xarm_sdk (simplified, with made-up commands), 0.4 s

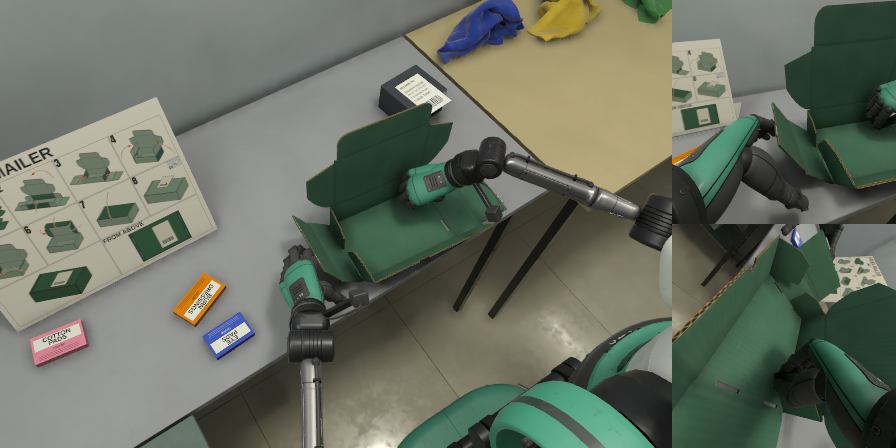R 572 -51 821, 36 -13 -93, 24 97 -4, 0, tips 18 42 123, 19 56 126, 5 49 123, -12 47 119, -26 49 108. L 505 222 867, 24 -55 -80, -97 -7 -24, 96, tips 16 13 123, 21 -95 126, 4 -107 125, -12 -107 122, -28 -104 102. Base. Camera 124 456 1777, 44 -29 -85, -52 -85 2
right.set_servo_cartesian([571.9, -50.7, 820.6, -177.3, 22.0, 167.1])
right.set_gripper_position(0)
right.move_thumb(17.8, 42.2, 122.6)
right.move_index(19.1, 55.7, 126.3)
right.move_middle(4.7, 49.0, 123.3)
right.move_ring(-12.2, 46.7, 119.4)
right.move_little(-25.8, 49.0, 108.3)
left.set_servo_cartesian([505.2, 222.4, 867.0, -163.3, -33.4, -95.3])
left.set_gripper_position(850)
left.move_thumb(15.6, 12.5, 122.7)
left.move_index(20.6, -95.1, 126.4)
left.move_middle(3.9, -106.7, 125.0)
left.move_ring(-12.5, -106.7, 121.6)
left.move_little(-28.0, -104.4, 102.2)
base.move(0.0, 0.0, 0.0)

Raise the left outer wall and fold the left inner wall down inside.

right.set_servo_cartesian([572.4, -54.6, 806.5, -176.4, 21.1, 167.5])
right.move_thumb(19.6, 70.7, 107.8)
right.move_index(19.6, 33.2, 116.1)
right.move_middle(4.9, 43.7, 120.9)
right.move_ring(-11.6, 45.9, 119.4)
right.move_little(-26.6, 49.4, 108.5)
left.set_servo_cartesian([492.4, 199.0, 868.5, -155.1, -22.2, -93.6])
left.move_thumb(15.7, 13.0, 122.9)
left.move_index(21.2, -94.2, 126.8)
left.move_middle(3.6, -107.1, 125.4)
left.move_ring(-12.5, -106.9, 121.6)
left.move_little(-28.1, -104.4, 102.2)
base.move(-0.1, 0.0, 0.0)
